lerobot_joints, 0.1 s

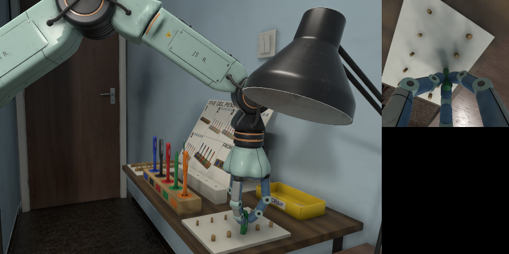R joints 33 36 78 8 58 66, 473 -313 49, -1 1 -100, -21 -98 -1, 8, tips 0 -10 146, 11 7 147, -10 8 147. Torso joints 155. Base. Camera 31 -698 309, 60 79 -13, 79 -61 2
{"j1.pos": 32.9, "j2.pos": 35.6, "j3.pos": 78.2, "j4.pos": 7.5, "j5.pos": 57.6, "j6.pos": 65.8, "grip.pos": 5, "thumb_x.pos": 0.0, "thumb_y.pos": -9.5, "thumb_z.pos": 146.2, "index_x.pos": 10.7, "index_y.pos": 7.4, "index_z.pos": 146.9, "middle_x.pos": -10.3, "middle_y.pos": 7.7, "middle_z.pos": 146.8, "t1.pos": 155.0, "forward.pos": 0.0, "left.pos": 0.0, "turn_left.pos": 0.0}

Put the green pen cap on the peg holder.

{"j1.pos": 32.9, "j2.pos": 35.7, "j3.pos": 78.2, "j4.pos": 7.5, "j5.pos": 57.5, "j6.pos": 65.8, "grip.pos": 7, "thumb_x.pos": 0.0, "thumb_y.pos": -11.5, "thumb_z.pos": 146.1, "index_x.pos": 12.7, "index_y.pos": 8.4, "index_z.pos": 146.9, "middle_x.pos": -12.3, "middle_y.pos": 8.7, "middle_z.pos": 146.8, "t1.pos": 155.0, "forward.pos": 0.0, "left.pos": 0.0, "turn_left.pos": 0.0}
